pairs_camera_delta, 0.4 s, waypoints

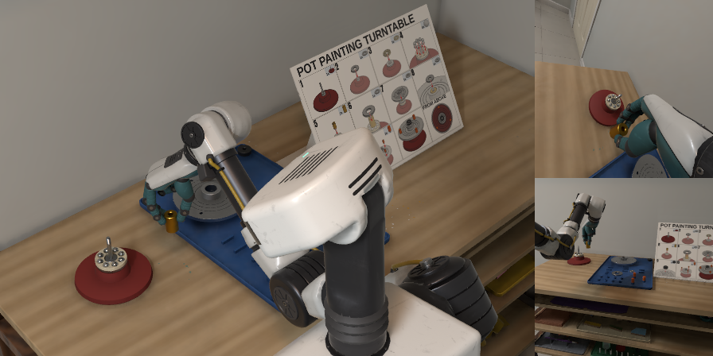R -175 68 1605, 1 79 61, -100 -4 7, 16, tips 14 30 124, 24 61 126, 5 61 125, -10 43 56, -22 42 51. Base. Camera 1930, 0 -79 -62

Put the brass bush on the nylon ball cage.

position x=-100 y=+6 z=-7 rotation rx=+0.4 ry=+1.5 rz=+1.5 grip=-15 thumb thumb_x=+2 thumb_y=+16 thumb_z=-5 index index_x=-2 index_y=-8 index_z=-3 middle middle_x=+0 middle_y=-6 middle_z=-2 ring ring_x=+0 ring_y=+0 ring_z=+0 little little_x=+0 little_y=+0 little_z=+0 | base forward=+0 left=+0 turn_left=+0.0
